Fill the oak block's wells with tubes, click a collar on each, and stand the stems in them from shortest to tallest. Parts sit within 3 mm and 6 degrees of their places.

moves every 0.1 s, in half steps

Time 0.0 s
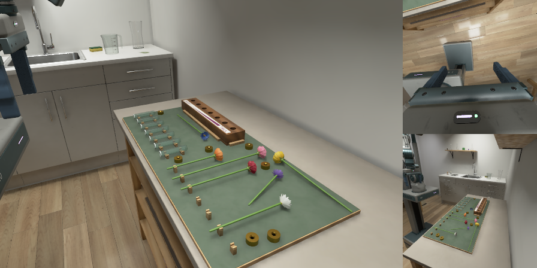C526 R430532356499600500533500406110e353435374

R500500500500500500460
R501492504500498500460
R499482513498494498460
R498478537495484497462
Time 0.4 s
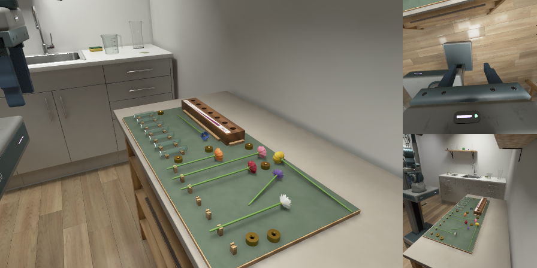C526 R430529358500600498536499407050e351435373

R497482568493474497500
R499492597489464496500
R499504615487454495500
R497516624484446493500
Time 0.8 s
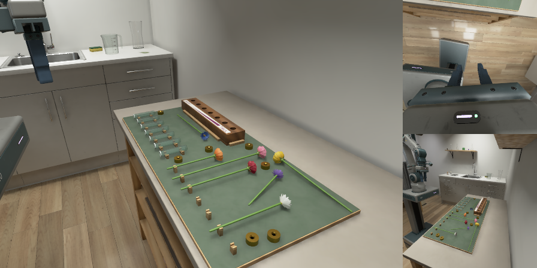C526 R430529379505599490562489422036e346436371

R497526624484442493500
R498530621484438493500
R500534619482436494500
R499536617482434492500
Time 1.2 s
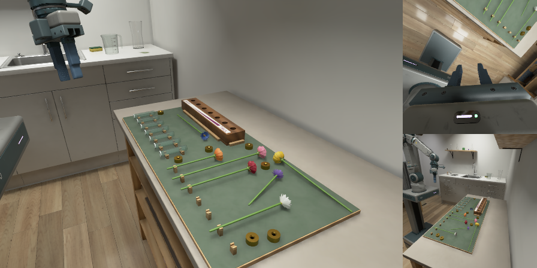C526 R429534402515597483586478455036e352435376

R499540615482432492500
R498540611482430492500
R500542611480430492500
R500544611480430492500
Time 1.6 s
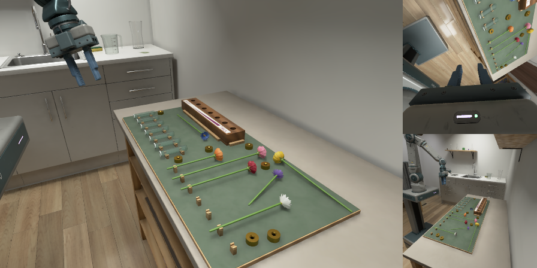C526 R429544430533592480594470514036e363435387

R500544609482428492500
R501544606481428490500
R501546606479428490500
R502550608480428492500
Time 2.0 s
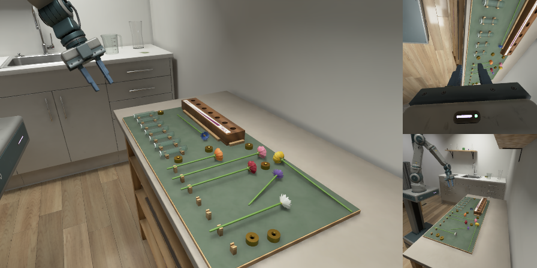C526 R429554453547588488571471564036e372438404

R502552608482430492500
R502554608481430490500e523536585
R502556610481430490500e519540586
R502558610482432492500
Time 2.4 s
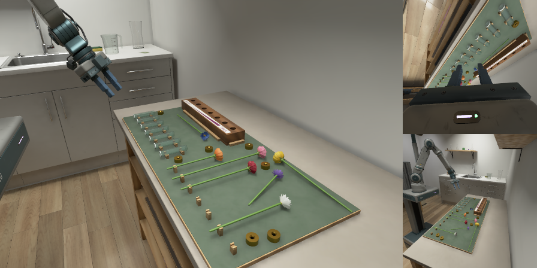C526 R429567477555584503526480594036e378446422

R506560609482434492500
R506564609482436492500
R506566611484440491500
R510568608486446493500
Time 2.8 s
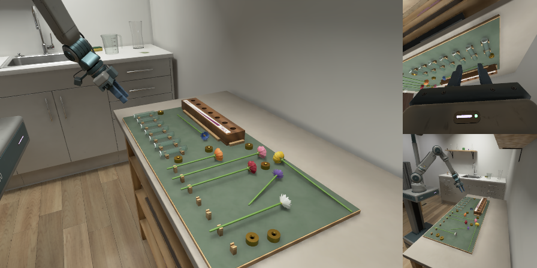C526 R429581501554582517480493598036e384458440

R514570601488452492500
R517562578490464494500
R517544549495476497500
R513522524498488498500
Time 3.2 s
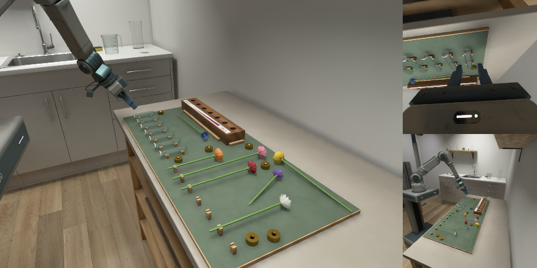C526 R432593515552582524457500590036e388471451

R508508507
hold
hold
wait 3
R502498500
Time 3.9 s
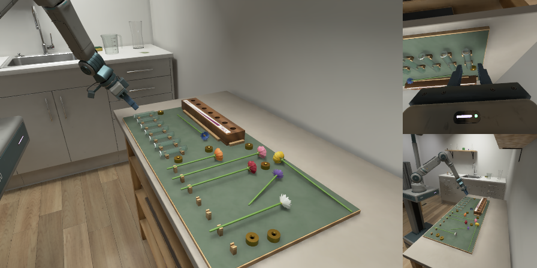C526 R432594516552582525457500590036e389473452

hold
hold
R503502497
R512520497500498500500
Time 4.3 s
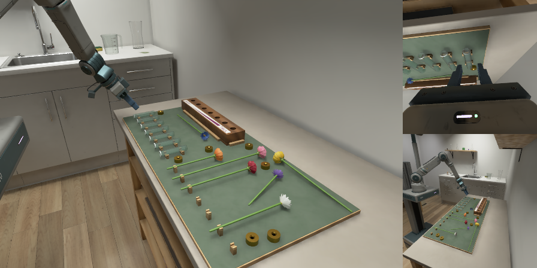C526 R433594516552582525457500590036e389473452

R522538499
R526544505
R524538507
R516524507
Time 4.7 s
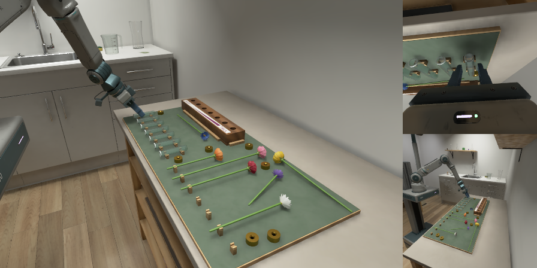C526 R437602516551582525456500590036e392479456

R512516506
hold
hold
hold
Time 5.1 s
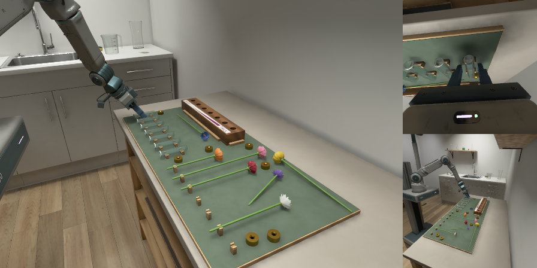C526 R439604517551582525456500590036e393482457

hold
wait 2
R500500500500500500478
hold
hold
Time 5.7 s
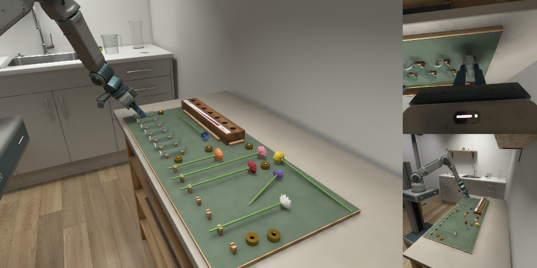C526 R439604517552582525456500590019e393482457

hold
R500492500500500502500
R500480500503502503494
R509466502510514510500
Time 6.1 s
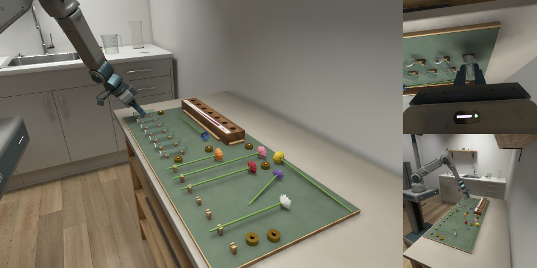C526 R439601517550583526458498591019e393480456

R520454508520528518500
R534448513531540528500
R543452519540550534500
R550458522543556538500
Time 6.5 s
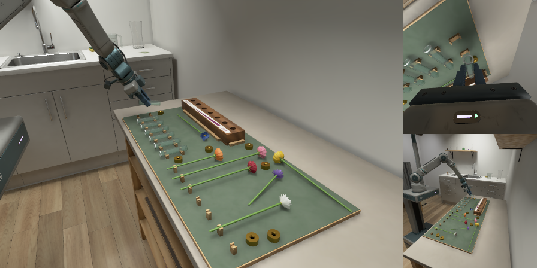C526 R445592520543585530486473595019e400475448

R550466524544556539500
R550472524546556539500
R550476522546556539500
R548478522545556537500
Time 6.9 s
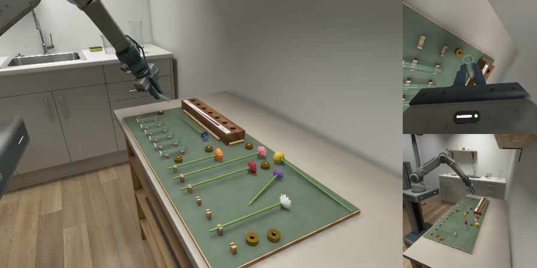C526 R457585526533584544543445572019e411476441

R548478522543556538500
R548480522543556538500
R550484522546556539500
R550486524546556539500
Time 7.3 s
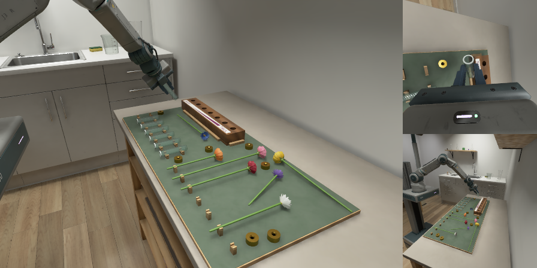C526 R468581531531576557581447526019e417479438

R552486523545556537500
R554488523543556538500
R555488527543554538500
R561494527543554536500
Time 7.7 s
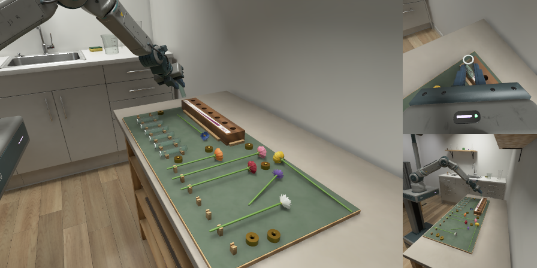C526 R480579536537565566593472475019e420485439

R566502528543554536500
R555510527535544529500
R538516516525530519500
R518516508513516511500
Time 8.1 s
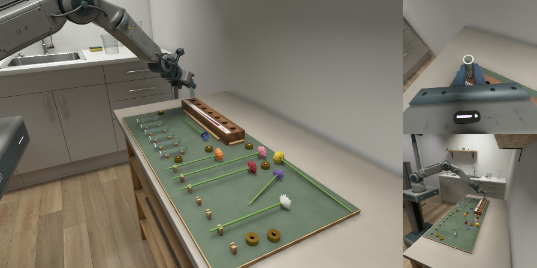C526 R490582541545558568584499446019e422494443

R505508503505506505500
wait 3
R500500500
hold
R500500500
hold
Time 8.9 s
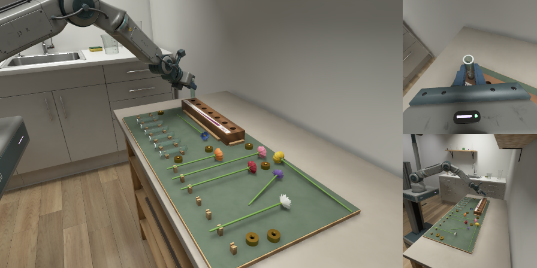C526 R491582541545558568583500445019e423496444

hold
R498508500
R498518502
R500528502
R500534500
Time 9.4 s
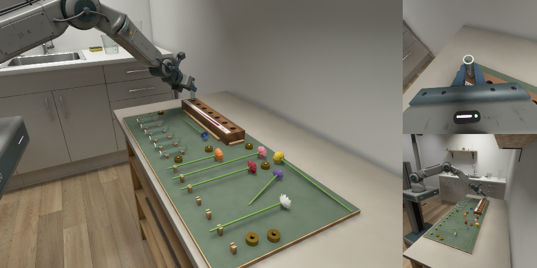C526 R491586542545558568583500445019e423498445

R500536498
R500534500
R500526500
R500518500
